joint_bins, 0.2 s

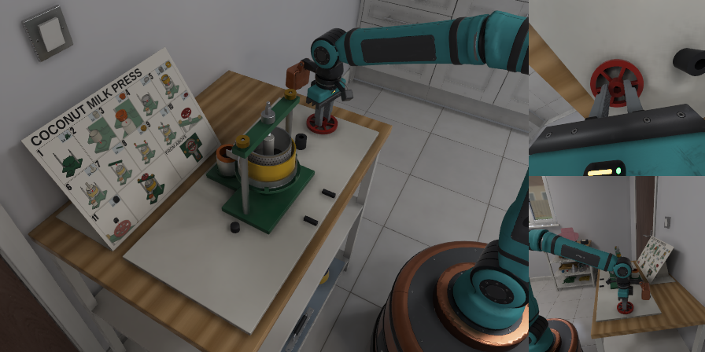R joints 1 3 109 0 67 6, 666 -10 36, 0 0 -100, 12 99 0, 25. Camera 183 838 792, 44 -53 -72, -77 -64 0

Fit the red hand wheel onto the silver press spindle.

126 125 119 128 140 121 0
